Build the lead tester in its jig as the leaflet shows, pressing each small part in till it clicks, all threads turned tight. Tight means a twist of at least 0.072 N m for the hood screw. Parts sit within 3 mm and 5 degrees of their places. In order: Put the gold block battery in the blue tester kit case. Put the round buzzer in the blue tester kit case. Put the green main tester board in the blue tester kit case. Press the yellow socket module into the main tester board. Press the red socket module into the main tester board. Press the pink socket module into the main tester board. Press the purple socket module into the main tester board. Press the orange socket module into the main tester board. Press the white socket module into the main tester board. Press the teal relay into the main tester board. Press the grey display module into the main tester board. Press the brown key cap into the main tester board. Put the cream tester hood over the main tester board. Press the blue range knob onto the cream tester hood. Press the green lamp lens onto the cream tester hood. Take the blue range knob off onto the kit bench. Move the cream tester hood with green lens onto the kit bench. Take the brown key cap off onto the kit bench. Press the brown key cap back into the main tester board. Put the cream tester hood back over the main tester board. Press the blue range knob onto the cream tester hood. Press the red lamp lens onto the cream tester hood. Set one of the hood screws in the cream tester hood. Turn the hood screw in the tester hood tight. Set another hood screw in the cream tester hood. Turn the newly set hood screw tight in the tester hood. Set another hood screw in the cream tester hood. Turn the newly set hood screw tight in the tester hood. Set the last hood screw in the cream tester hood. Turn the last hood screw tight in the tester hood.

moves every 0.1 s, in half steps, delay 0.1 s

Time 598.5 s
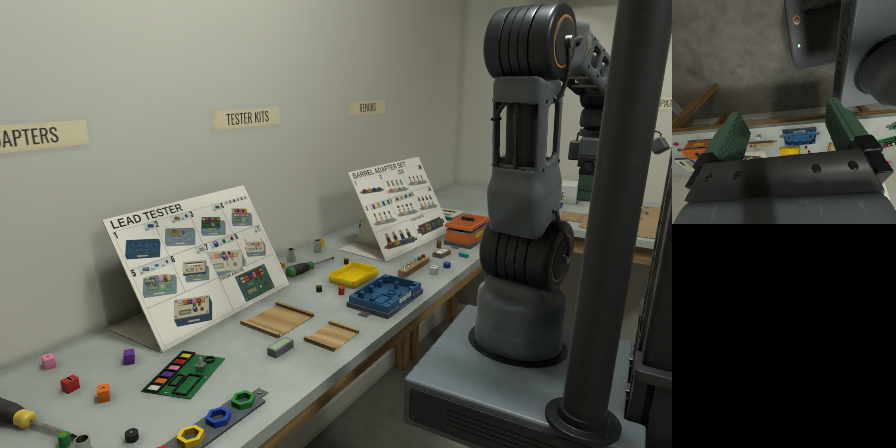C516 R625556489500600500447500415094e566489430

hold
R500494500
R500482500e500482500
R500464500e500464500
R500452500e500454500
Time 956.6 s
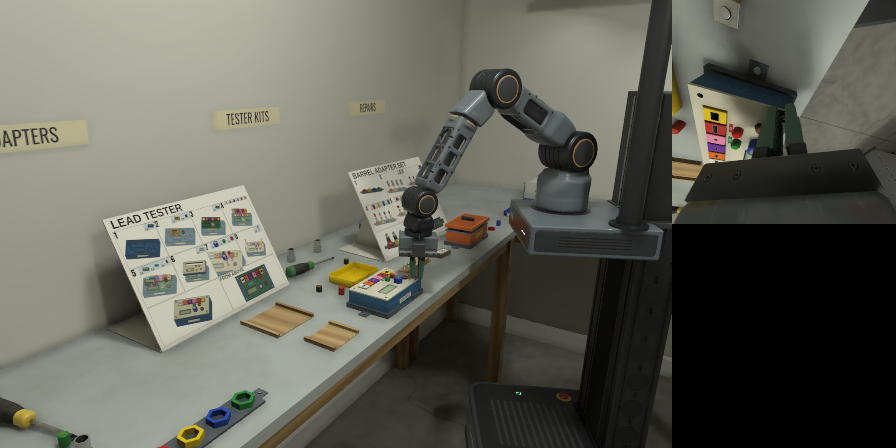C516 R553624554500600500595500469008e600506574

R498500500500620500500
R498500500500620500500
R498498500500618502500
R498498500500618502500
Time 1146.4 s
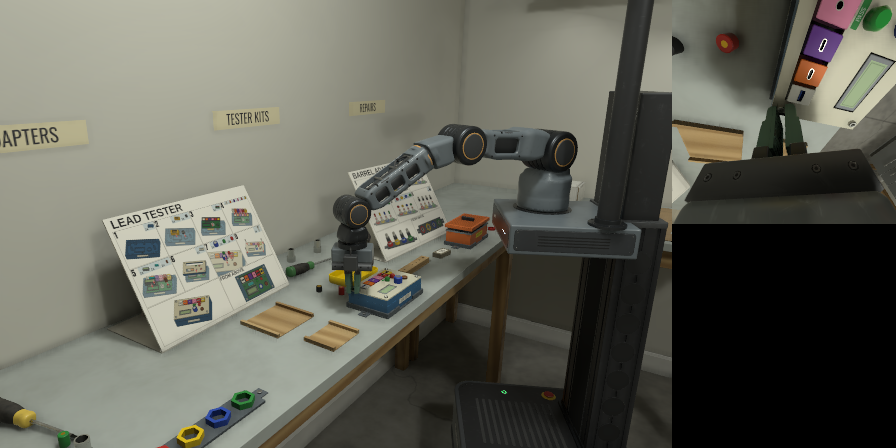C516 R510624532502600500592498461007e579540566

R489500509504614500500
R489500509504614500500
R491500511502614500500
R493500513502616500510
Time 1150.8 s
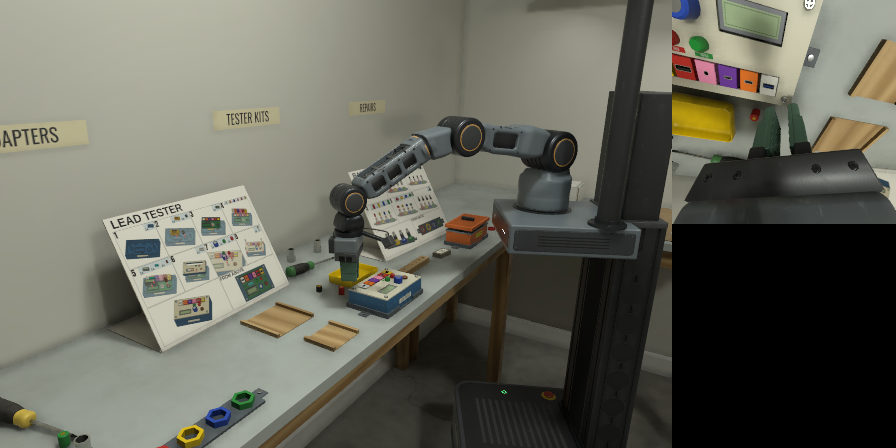C516 R511611538502600500478500402014e579529569

R551426520
R549442520500500500540
R537460515500500498540
R525474510500500498540
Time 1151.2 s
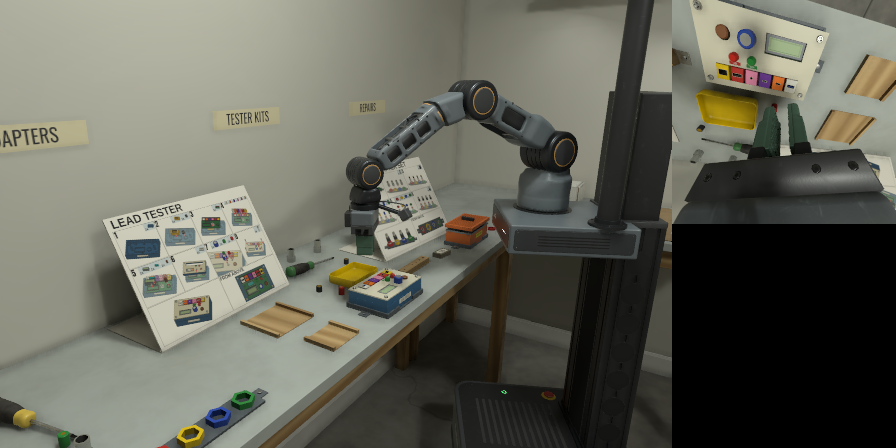C516 R520601541502600500478500402014e586510572

R514488505500500500540
R504496502500500500540
R500500500502500498536
hold
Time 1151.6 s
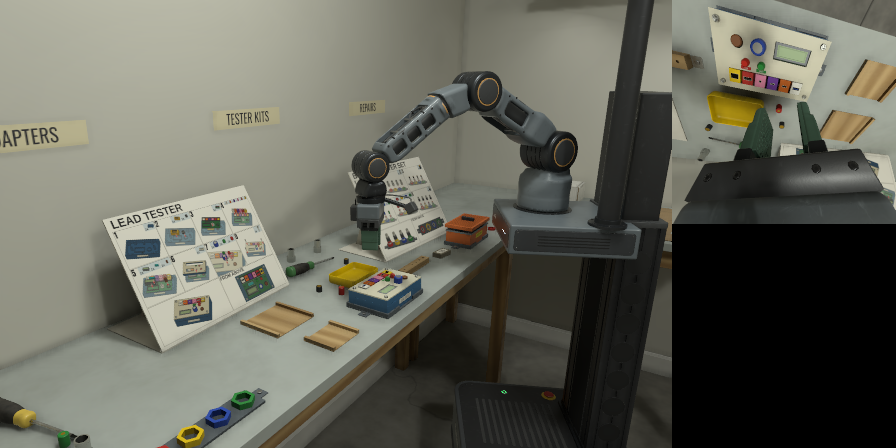C516 R522599542503600500478501402042e587508573

R500500500500500500500
hold
hold
hold
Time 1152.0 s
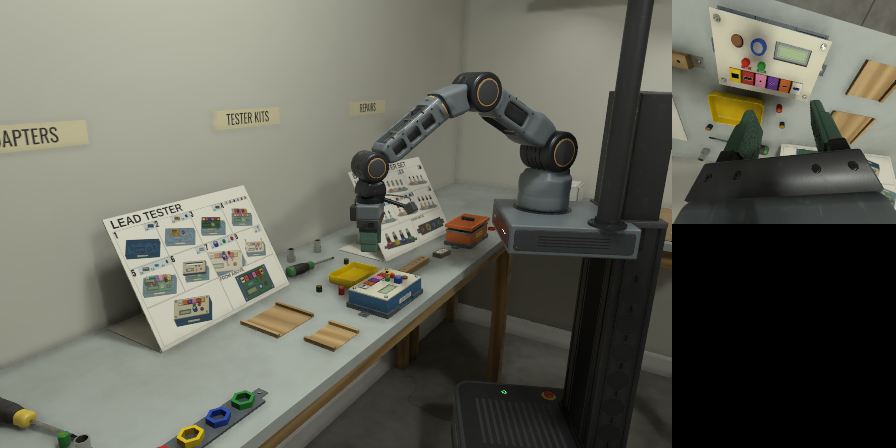C516 R522599542503600500478501402060e587508573

hold
hold
hold
hold
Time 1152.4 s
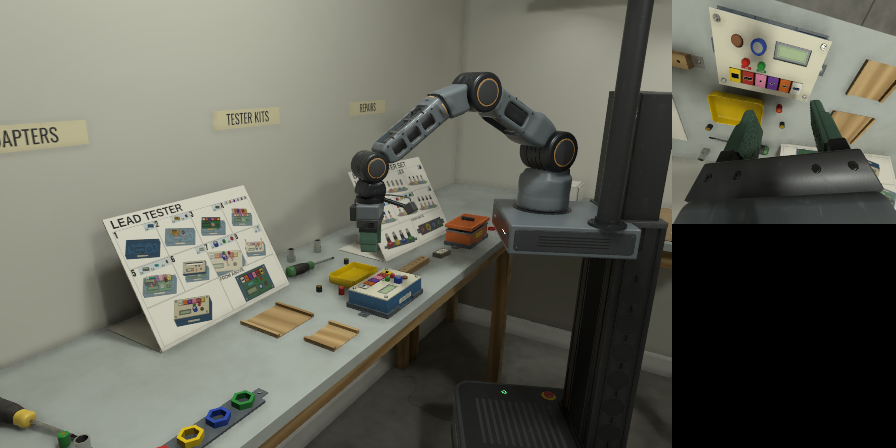C516 R522599542503600500478501402060e587508573

hold
hold
hold
hold
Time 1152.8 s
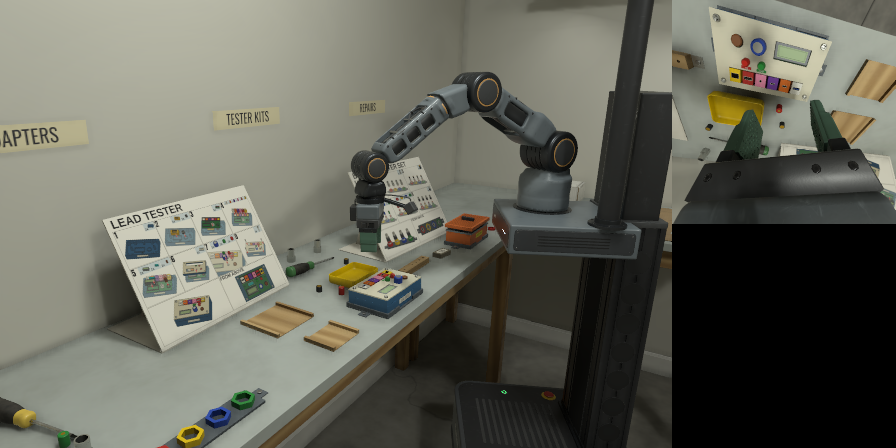C516 R522599542503600500478501402060e587508573

done
